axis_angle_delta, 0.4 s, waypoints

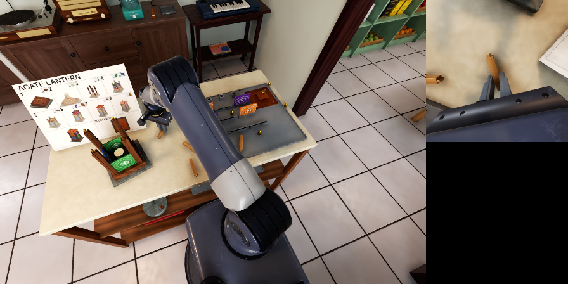R 612 177 20, 0 0 -100, 63 77 0, 13. Base. Camera 8 131 757, 52 -18 -84, -33 -94 0

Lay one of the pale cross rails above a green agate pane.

position: -0.4 0.9 14.3; rotation: -0.02 -0.10 -0.99 1.5; gripper: 0.0
base: 0.0 0.0 0.0
